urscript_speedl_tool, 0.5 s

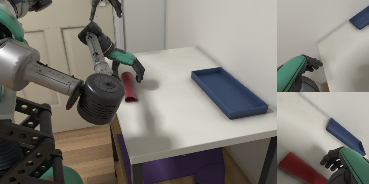R -53 450 873, 7 100 0, 99 -7 15, 56, tips 15 11 124, 21 82 125, 4 83 125, -13 83 122, -27 85 109. L -144 272 1095, 0 100 0, -95 0 -33, 96, tips 15 12 123, 21 -106 124, 4 -106 125, -12 -107 122, -28 -104 102. Base. Camera 490, -2 50 86, 100 3 0

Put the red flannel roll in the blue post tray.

speedl(in_tool([0.000, -0.001, 0.048, 0.04, 0.00, 0.00]), a=5) # right
rq_move(106) # right
set_thumb([0.000, 0.000, 0.000]) # right
set_index([0.000, 0.000, 0.000]) # right
set_middle([0.000, 0.000, 0.000]) # right
set_ring([0.000, 0.000, 0.000]) # right
set_little([0.000, 0.000, 0.000]) # right
speedl(in_tool([0.000, 0.000, 0.000, 0.00, 0.00, 0.00]), a=5) # left
rq_move(0) # left
set_thumb([0.000, 0.000, 0.000]) # left
set_index([0.000, 0.000, 0.000]) # left
set_middle([0.000, 0.000, 0.000]) # left
set_ring([0.000, 0.000, 0.000]) # left
set_little([0.000, 0.000, 0.000]) # left
set_base([0.000, 0.000, 0.000])
